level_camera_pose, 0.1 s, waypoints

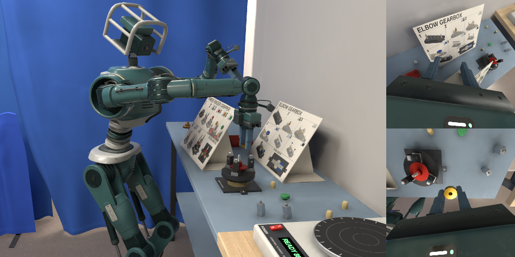R 195 379 1362, -1 100 -1, 41 0 -91, 29. L 228 213 1884, 61 70 -37, -51 -1 -86, 50. Base. Camera 580, 1 23 97, 100 -3 0
R549595591499600499541500409029 L557553721561570463449499414050 B500500500

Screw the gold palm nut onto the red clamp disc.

R549596604499600500541500409000 L557553721560571464449499414050
